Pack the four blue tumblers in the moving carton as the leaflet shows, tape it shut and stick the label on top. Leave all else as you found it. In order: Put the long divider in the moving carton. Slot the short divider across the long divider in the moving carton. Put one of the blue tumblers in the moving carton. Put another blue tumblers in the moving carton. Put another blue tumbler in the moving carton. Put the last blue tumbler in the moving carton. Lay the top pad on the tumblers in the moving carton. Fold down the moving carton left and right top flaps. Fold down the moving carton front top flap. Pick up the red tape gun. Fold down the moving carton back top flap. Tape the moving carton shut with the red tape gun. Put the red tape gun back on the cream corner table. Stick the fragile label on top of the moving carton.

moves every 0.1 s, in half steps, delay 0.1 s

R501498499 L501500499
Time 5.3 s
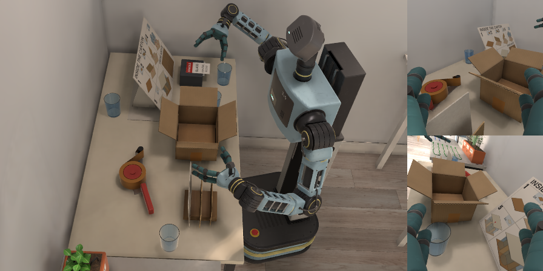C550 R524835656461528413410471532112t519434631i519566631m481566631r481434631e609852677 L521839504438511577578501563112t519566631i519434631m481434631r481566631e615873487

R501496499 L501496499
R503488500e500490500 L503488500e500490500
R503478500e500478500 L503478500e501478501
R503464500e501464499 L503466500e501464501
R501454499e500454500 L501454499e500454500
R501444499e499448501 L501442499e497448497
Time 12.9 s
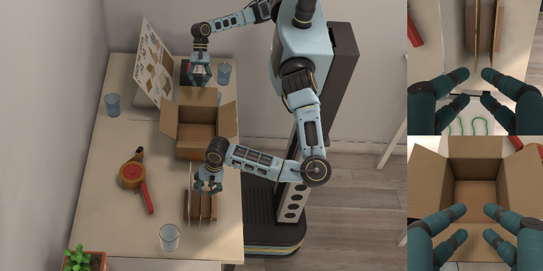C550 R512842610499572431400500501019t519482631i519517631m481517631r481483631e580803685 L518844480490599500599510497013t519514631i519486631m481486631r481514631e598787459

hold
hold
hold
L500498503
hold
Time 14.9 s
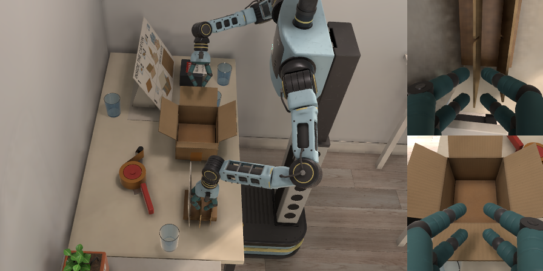C550 R512842609499572431400500501019t519482631i519517631m481517631r481483631e579803685 L516873481488599500599512497013t519514631i519486631m481486631r481514631e592792461

hold
hold
hold
Lt500495500i500505500m500505500r500495500
hold
Lt500494500i500506500m500506500r500494500
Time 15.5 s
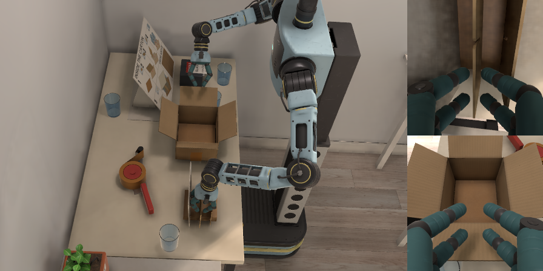C550 R512842609499572431400500501019t519482631i519517631m481517631r481483631e579803685 L516875481487599500599513497011t519514631i519486631m481486631r481514631e591792461

Lt500494500i500506500m500506500r500494500
Lt500494500i500506500m500506500r500495500
Lt500497498i500505497m500505497r500495497
L503498500t500492495i500514492m500514492r500486492
L503488500t500486491i500522486m500522486r500479487
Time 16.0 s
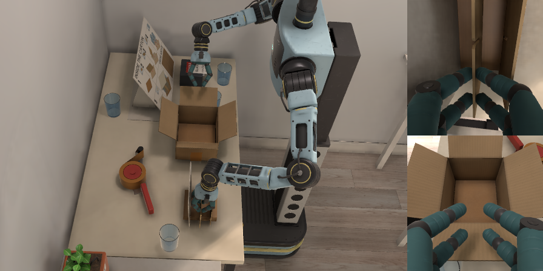C550 R512842609499572431400500501019t519482631i519517631m481517631r481483631e579803685 L516875481487599500599513497000t519507632i519492632m481492632r481508631e591792461

L501472501t500485492i500523487m500522487r500478487
L502446504501500501500
L502424507504498501500
L499402513511496500500t500487493e502448474
L497388521518492495500e502456480
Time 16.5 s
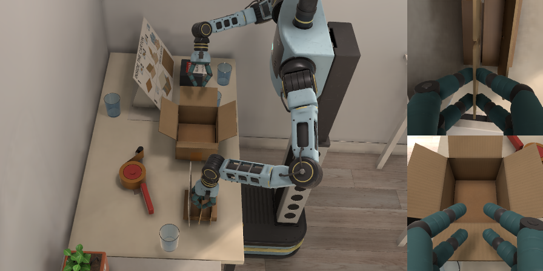C550 R512842609499572431400500501019t519482631i519517631m481517631r481483631e579803685 L516865481487599501599513498000t519506630i519493630m481493630r481507630e592784456

L494380527522490493500e502468486
L493376531525490493500
L492378539525490493500
L491380548525490493500
L493390564522494493500
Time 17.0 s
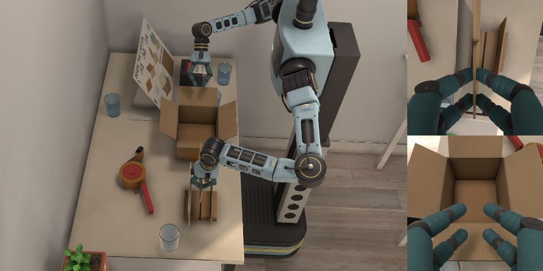C550 R512842609499572431400500501019t519482631i519517631m481517631r481483631e579803685 L514839488490598517599509507000t519506630i519493630m481493630r481507630e592779454

L492402580522496493500
L491420598521500495500
L493440611518504495500e435454491
L496458616514506497500e434502507
L496472619511508497500
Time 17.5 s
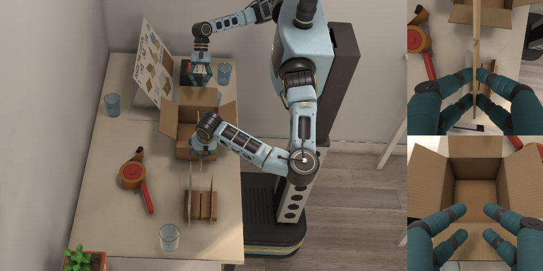C550 R512842609499572431400500501019t519482631i519517631m481517631r481483631e579803685 L513820509495595531600503509000t519506630i519493630m481493630r481507630e580772453

L493478625510510498500
L494482630508510500500
L494486630504510501500
L495494632500510500500
L499514627485508502500
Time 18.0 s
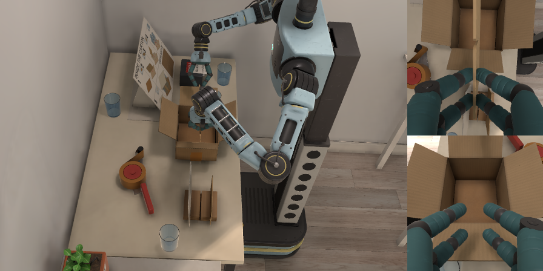C550 R512842609499572431400500501019t519482631i519517631m481517631r481483631e579803685 L511816536498593536600501502000t519506630i519493630m481493630r481507630e561790466

L502538622470504505500
L506562612455502507500e396514606
L507578599448500509500e399488603
L505590568456498509500e427480576
L504594537472498507500e465496547
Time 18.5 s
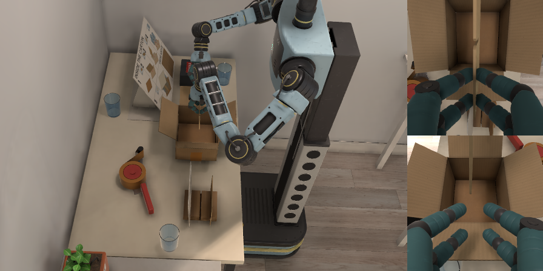C550 R512842609499572431400500501019t519482631i519517631m481517631r481483631e579803685 L512828562496600508600505498000t519506630i519493630m481493630r481507630e539793490

L505580513
L504556501
L503530497
L501514496
hold
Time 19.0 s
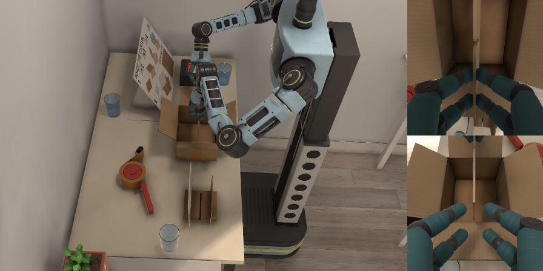C550 R512842609499572431400500501019t519482631i519517631m481517631r481483631e579803685 L512842565493600500600507498000t519506630i519493630m481493630r481507630e539795492

hold
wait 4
L503498497
hold
hold
hold
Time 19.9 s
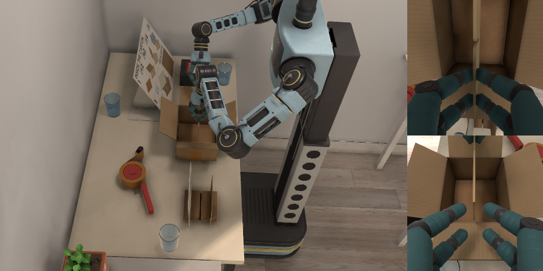C550 R512842609499572431400500501019t519482631i519517631m481517631r481483631e579803685 L512842564493600500600507498000t519506630i519493630m481493630r481507630e539795491

L501514499
L501530499501500501500
L501558499
L500580497500500503500
L503598497
R503500497 L503604497
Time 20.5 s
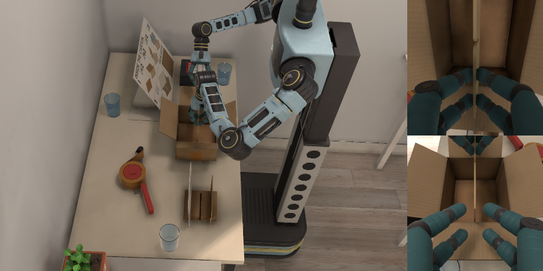C550 R512842609499572431400500501019t519482631i519517631m481517631r481483631e579803685 L512851564493600501600507499000t519506630i519493630m481493630r481507630e541797492

R503508491 L503600497
R504518481 L501588499e520526513
R501536463 L503566500501502501500
R502552448 L503544500
R502566433500502500500 L501522499
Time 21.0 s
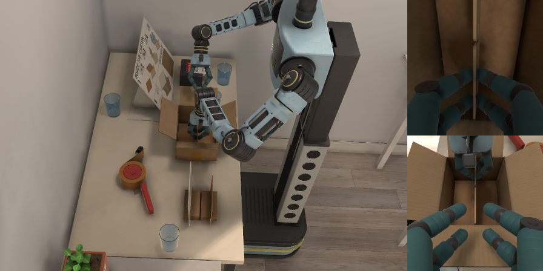C550 R512846605499572431400500501019t519482631i519517631m481517631r481483631e578806681 L512873564493600500600507498000t519506630i519493630m481493630r481507630e545803495

R504572428 L501508499
R504574430
R503572440
R504566460
R503558479
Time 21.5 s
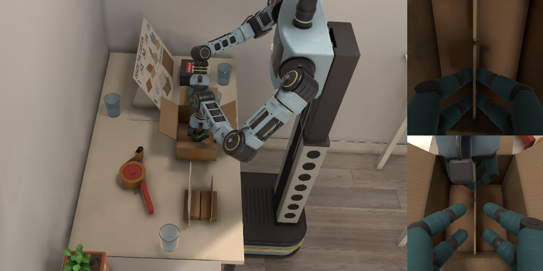C550 R512863591499572431400500501019t519482631i519517631m481517631r481483631e576814670 L512875564492600501600508498000t519506630i519493630m481493630r481507630e545803495

R503546491
R501534499
R503520500
hold
hold
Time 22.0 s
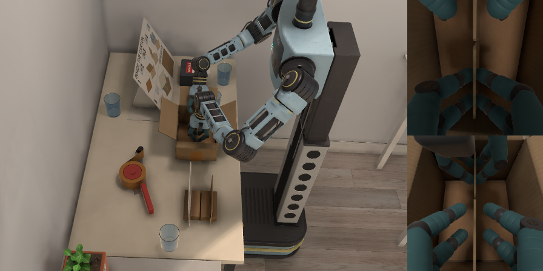C550 R512872589499572431400500502019t519482631i519517631m481517631r481483631e576815667 L512875564492600501600508498000t519506630i519493630m481493630r481507630e545803495

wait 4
L501500501
hold
hold
hold
Rt500505500i500495500m500495500r500505500 Lt500494497i500512494m500512494r500489495
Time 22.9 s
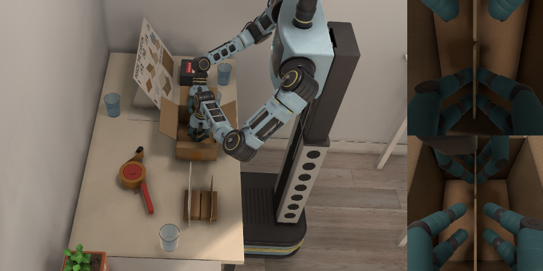C550 R512872589499572431400500502019t519482631i519517631m481517631r481483631e576815667 L512875564492600501600508498000t519506630i519493630m481493630r481507630e545803495

Lt500501500i500500501m500500501r500500501
Rt500505500i500495500m500495500r500505500 Lt500502500i500498500m500498500r500502500
Rt500505500i500495500m500495500r500505500 Lt500504500i500496500m500496500r500504500
Rt500505500i500495500m500495500r500505500 L501500499i500495499m500496499r500504499
Rt500505500i500495500m500495500r500505500 Lt500503500
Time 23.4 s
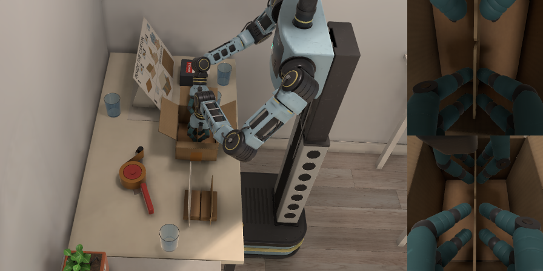C550 R512872589499572431400500502005t519490631i519511631m481511631r481489631e576815667 L512875564492600501600508498005t519511630i519490631m481490631r481510631e545803495

Rt500505500i500495500m500495500r500505500 Lt500502500i500497500m500497500r500503500
Rt500503500 Lt500502500i500498500m500497500
Rt500503498i500494497m500493497r500507497 Lt500502501r500502501
Rt500508495i500486492m500486492r500514492
Rt500509495i500486492m500485492r500515492 L501492499i500499501m500499501
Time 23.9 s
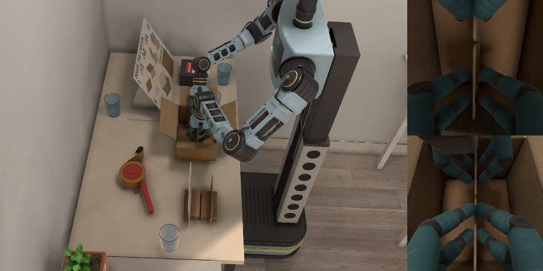C550 R512872589499572431400500502000t519494631i519507631m481508631r481492632e576815667 L512875564492600501600508498011t519514631i519486630m481486630r481513631e545803495

Rt500502499i500497498m500495497r500505497 L501480499r500501500
Rt500500499i500499499m500497498r500503498 L501456499503498500500
L503430497507494498500
L503420491517486494500
Rt500501500 L506430484533474487500
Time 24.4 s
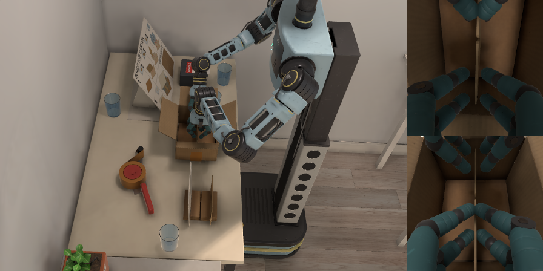C550 R512872589499572431400500502000t519493630i519507630m481508630r481492630e576815667 L512865564493600505600507502013t519514631i519485631m481485631r481514631e545800491

L508446477546464483500
L510456474553460481500
L509460473553458481500
Rt500502499i500497499 L508462474556458481500
L508464474556456481500
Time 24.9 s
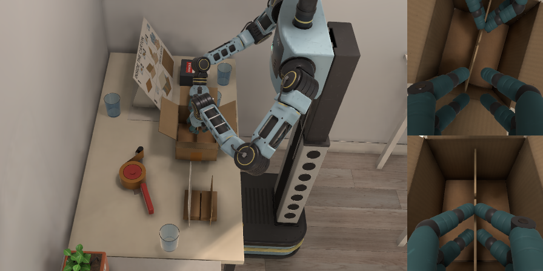C550 R512872589499572431400500502000t519493630i519507630m481508630r481492630e576815667 L513854559500591541595487529013t519514631i519486631m481485631r481514631e556796474

L510466474556456481500
L509468473553454481500
L510470471552452482500
L507474469549450483500
L509480467546448483500
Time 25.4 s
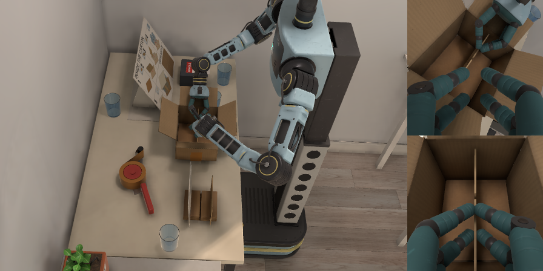C550 R512872589499572431400500502000t519493630i519507630m481508630r481492630e576815667 L515847555493571570579460547013t519514631i519486631m481485631r481514631e568790463

L509486464543444483500
L508490461540442483500
L507494460535438483500
L507498457530436482500
L505504456526436481500
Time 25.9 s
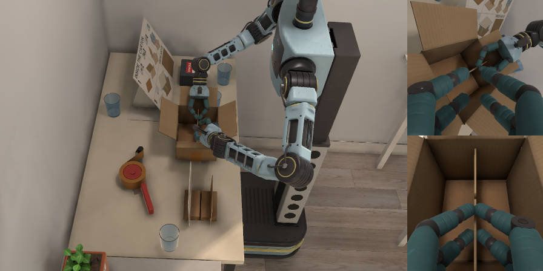C550 R512872589499572431400500502000t519493630i519507630m481508630r481492630e576815667 L516843546465548580544433560013t519514631i519486631m481485631r481514631e583780455

L505508453523434481500
L505512453518434481500
L505516450515432478500
L507518452513432477500
L507518452510434474500
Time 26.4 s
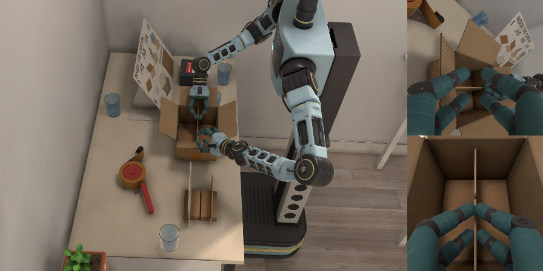C550 R512872589499572431400500502000t519493630i519507630m481508630r481492630e576815667 L515846535436546561500420560013t519514631i519486631m481485631r481514631e598781456

L508520453509436470500
L510520454504438466500
L511524456503440462500
L514526456501442455500
R501500501 L515528457500448450500
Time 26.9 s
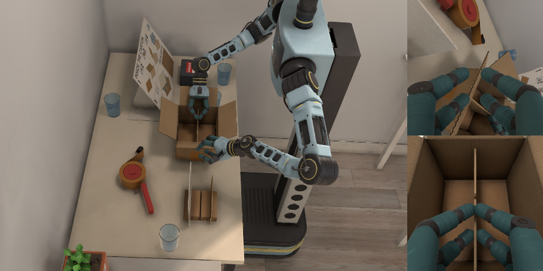C550 R512872589499572431400500502000t519493630i519507630m481508630r481492630e576815667 L517851524429563531453425546013t519514631i519486631m481485631r481514631e597778454

L518528460498452446500
L521530462496456442500
L523532464496460439500
L524534465495464438500
L523534467496466436500
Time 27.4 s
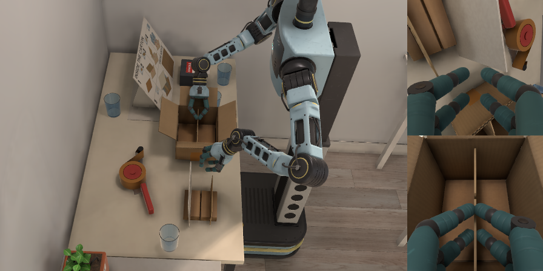C550 R512872589499572431400500502000t519493630i519507630m481508630r481492630e576815667 L521859514456589508414455525013t519514631i519486631m481485631r481514631e590780455

L521532468496468436500
L520530470496470439500
L517524475497476451500
L512518484499482463500e484540523
L508510491499488477500
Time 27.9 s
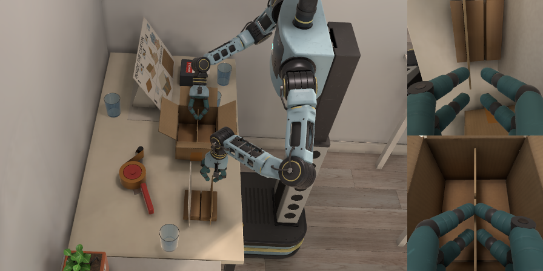C550 R512872589499572431400500502000t519493630i519507630m481508630r481492630e576815667 L526865508493600500400493507013t519514631i519486631m481485631r481514631e585788458

L504504496
hold
hold
hold
L501510501
L503522503499500499500
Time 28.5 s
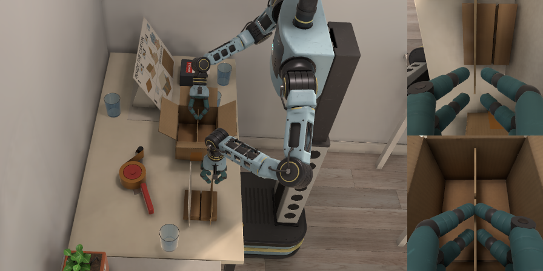C550 R512872589499572431400500502000t519493630i519507630m481508630r481492630e576815667 L526867507500600500400500503013t519514631i519486631m481485631r481514631e584792461

L503540503
L501548501
L503548503
L501536501
L504522501
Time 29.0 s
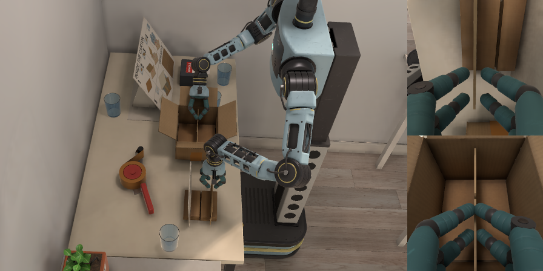C550 R512872589499572431400500502000t519493630i519507630m481508630r481492630e576815667 L526875507501600500400501503013t519514631i519486631m481485631r481514631e584796463

hold
hold
hold
Lt500494500i500506500m500506500r500495500
hold
Lt500494500i500506500m500506500r500495500
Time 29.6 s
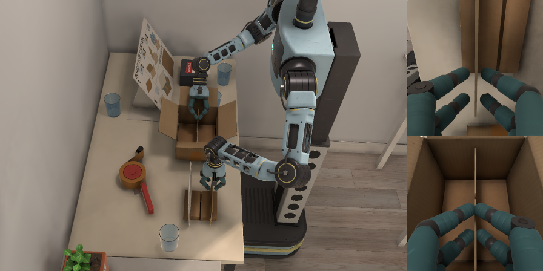C550 R512872589499572431400500502000t519493630i519507630m481508630r481492630e576815667 L527877507501600499400501503008t519511631i519488632m481488632r481513631e584797464

Lt500494500i500506500m500506500r500495500
Li500505500m500506500r500495500
Lt500499499i500501499m500501499r500495500
Lt500493496i500510495m500510495r500492496
Lt500487493i500519490m500519490r500484491
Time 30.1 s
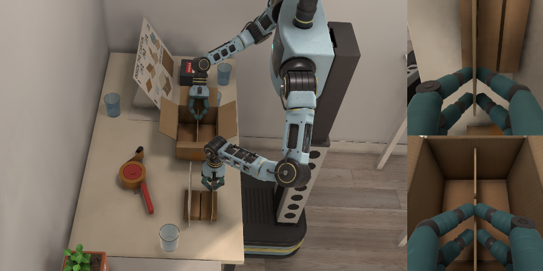C550 R512872589499572431400500502000t519493630i519507630m481508630r481492630e576815667 L527877507501600499400501503000t519508632i519491632m481491632r481508632e584797464

L501498501t500483491i500526485m500526485r500478486
L501486501m500524486
L501470501503500500500
L500444503507496498500
L499418507513490495500
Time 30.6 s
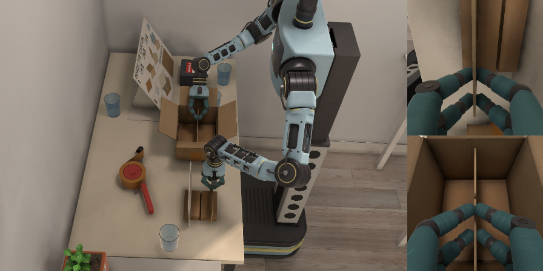C550 R512872589499572431400500502000t519493630i519507630m481508630r481492630e576815667 L527874507501600500400501503000t519506631i519493631m481493631r481507631e584794462

L495396514525478491500e502456472
L494382521539466487500e506448470
L494374527548458484500
L494372530552456482500
L492376539552454480500
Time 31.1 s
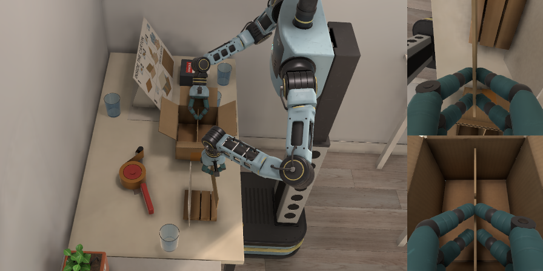C550 R512872589499572431400500502000t519493630i519507630m481508630r481492630e576815667 L526853511506598521402509485000t519506631i519493631m481493631r481507630e585785457

L486382550549452480500
L480394569542448479500
L474410585533448476500
L466434602520448472500
L461456616512452470500
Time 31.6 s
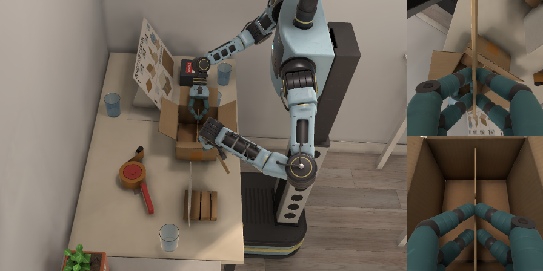C550 R512872589499572431400500502000t519493630i519507630m481508630r481492630e576815667 L522828524505584554416533457000t519506631i519493631m481493631r481507630e585781455

L457478623500456470500
L454490629493460472500
L454500629486460474500e385576603
L454506629481458474500
L457514621469454477500
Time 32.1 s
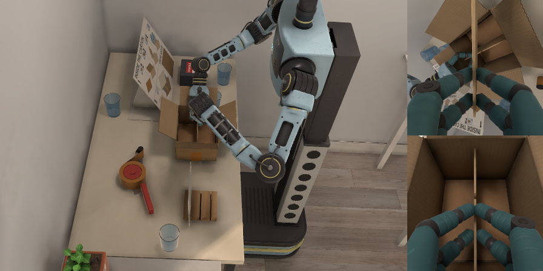C550 R512872589499572431400500502000t519493630i519507630m481508630r481492630e576815667 L511823553505584554448549430000t519506631i519493631m481493631r481507630e559800475

L456520609460452482500
L459526588450452489500
L464530571445456495500
L471532555443460497500
L475538545448464498500e437468597
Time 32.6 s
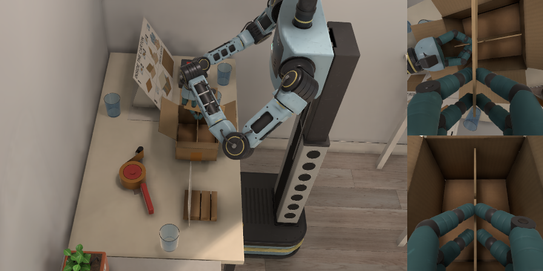C550 R512872589499572431400500502000t519493630i519507630m481508630r481492630e576815667 L502829573502597524482524405000t519506631i519493631m481493631r481507630e539800501

L481556532459472500500e460476572
L488574519473482502500e485492546
L495570509
L501552501
L503528500
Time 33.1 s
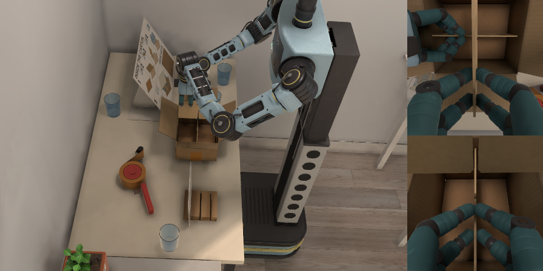C550 R512872589499572431400500502000t519493630i519507630m481508630r481492630e576815667 L499842578500600500498500400000t519506631i519493631m481493631r481507630e535798511

hold
L501502499500500500500
hold
hold
L503510500503500500500
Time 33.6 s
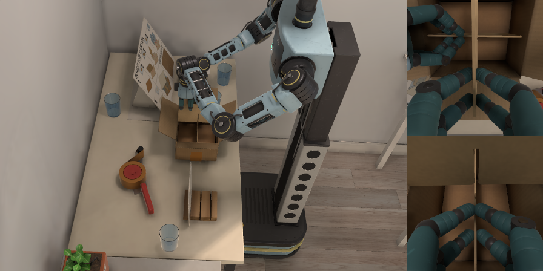C550 R512872589499572431400500502000t519493630i519507630m481508630r481492630e576815667 L499845578500600500498500400000t519506631i519493631m481493631r481507630e535799511

L504520501506502500500
L503532500507502501500
L503538500t500485492
L501546499
L503552500
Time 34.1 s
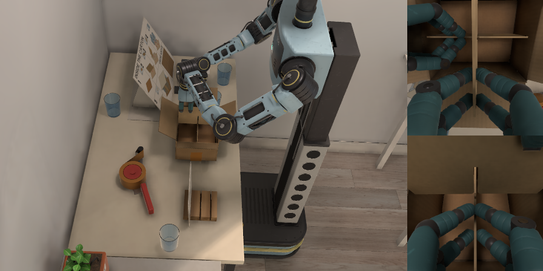C550 R512872589499572431400500502000t519493630i519507630m481508630r481492630e576815667 L499851578500600503497503400000t519506631i519493631m481493631r481507630e538801511

L503556500
L503556500
L503548500
L503538497
L501526499
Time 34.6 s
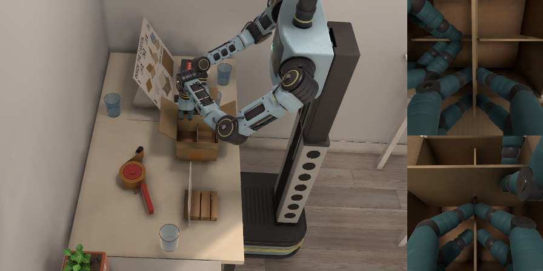C550 R512872589499572431400500502000t519493630i519507630m481508630r481492630e576815667 L499863579500600503497503400000t519506631i519493631m481493631r481507630e540804512

L501520499
hold
hold
hold
hold
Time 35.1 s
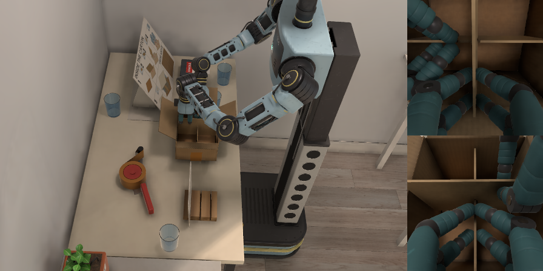C550 R512872589499572431400500502000t519493630i519507630m481508630r481492630e576815667 L499867578500600503497503400000t519506631i519493631m481493631r481506630e540804513

Rt500501500i500498499m500497499r500503499
Rt500498501i500502500m500501500r500499500
Rt500494501i500506501m500505501r500495501
Rt500493501i500508501m500506501r500494501
Ri500506501m500506500r500494500
Rt500497500m500503500r500497500
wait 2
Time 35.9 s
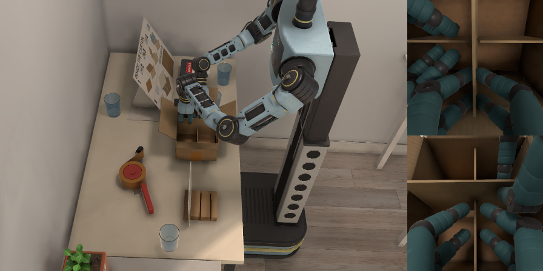C550 R512872589499572431400500502012t519486631i519514631m481514631r481486631e576815667 L499867579500600503497503400000t519506631i519493631m481493631r481507630e540804513

R501492501
R502480504 Lt500486493i500525485m500524485
R502460513
R502438524
R503420532 L503504500
R502410540 L503512500
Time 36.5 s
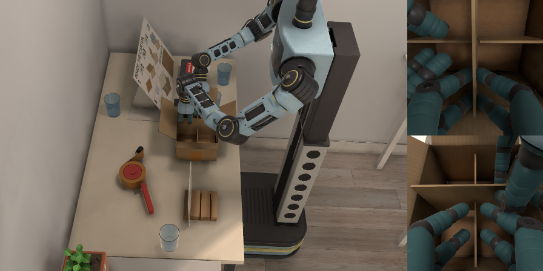C550 R512864592498572431400500502012t519485631i519514631m481514631r481486631e577813672 L499867578500600503497503400000t519506631i519493631m481494631r481507630e540804513

R502420540 L503524500
R503440532 L501532499
R502462518 L503536497
L501534499503500500500
R501494501 L503528497
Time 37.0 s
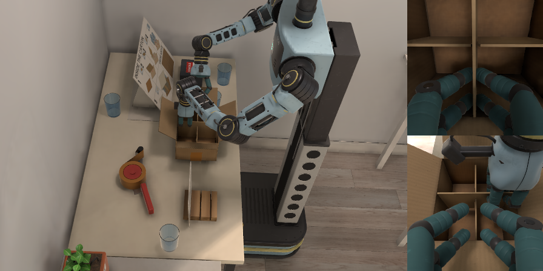C550 R512850599498572431400500502012t519485631i519514631m481514631r481486631e578808678 L499873579500600503497503400000t519506631i519493631m481494631r481507630e542806514

L501522499
L501514499
L501508499
hold
hold
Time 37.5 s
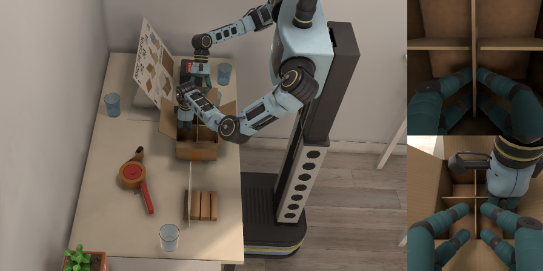C550 R512850600499572431400500502012t519485631i519514631m481514631r481486631e578808678 L499877578500600504497504400000t519506631i519493631m481494631r481507630e542806515

hold
R501498499
hold
R503496497
hold
hold
R501500499
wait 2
Rt500497500i500504500m500504500r500496500 Lt500493497i500513494m500513494r500488494
Lt500499500i500499500m500499500r500500501
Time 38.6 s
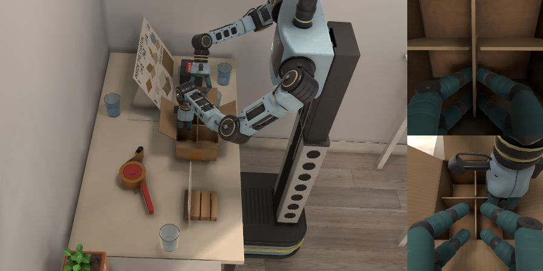C550 R512849599499572431400500502012t519485631i519514631m481514631r481486631e578808678 L499877578500600504497504400000t519506631i519493631m481494631r481507630e542806515

Rt500497500 Lt500502500i500498500m500498500r500502500
Lt500504500i500496500m500496500r500504500
Lt500507499i500494499m500494499r500507499
R501498499 Lt500507500i500494500m500493500r500507500
Lt500504500i500496500m500496500r500504500
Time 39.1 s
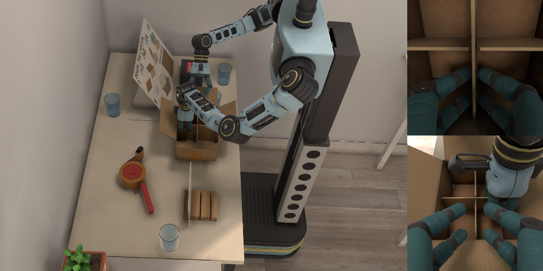C550 R512849599499572431400500502020t519482631i519518631m481518631r481482631e578808678 L499877578500600504497504400010t519513631i519487631m481487631r481513631e542806515

hold
R501498499501498501500 L503492500
R500498500507494504500 L503480497
R494496503516486506500 L501460496
R489494503526478513500 L501436490500498503500
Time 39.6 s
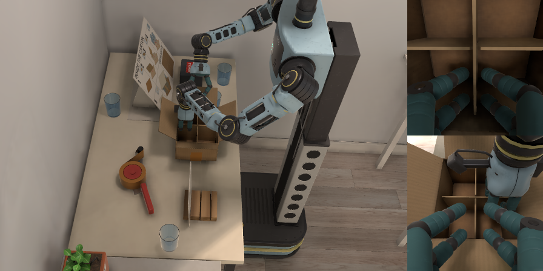C550 R512849600500574432400499499020t519482631i519518631m481518631r481482631e577808678 L499875578500600504497504400013t519514631i519485631m481485631r481515631e542806515

R485492505538470518500 L498422473506496508500
R483492506545464522500 L495422444513494515500
R480490506546462524500 L491430415519492520500
R480490506549460524500 L489438394522490526500
R483492509548462522500 L487446384519490523500
